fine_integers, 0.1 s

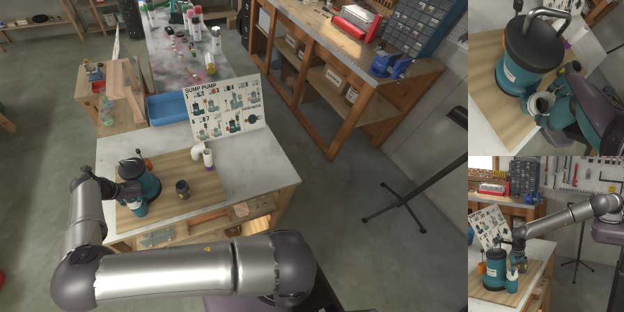R 513 367 980, -3 19 -98, 39 -90 -19, 30, tips 16 17 124, 15 78 125, 6 45 63, -10 43 56, -22 42 51. Base. Camera 12 131 1765, 57 -22 -79, -36 -93 0
51256,36697,97956,-28856,-5836,-196,2954,1585,1715,12419,1485,7829,12542,626,4510,6276,-980,4280,5593,-2215,4161,5139,0,0,0

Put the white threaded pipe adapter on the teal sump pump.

51191,36648,97250,-28855,-5840,-201,1451,1766,4002,11920,1689,5433,12055,623,4512,6313,-987,4296,5565,-2177,4168,5187,-4,-1,0
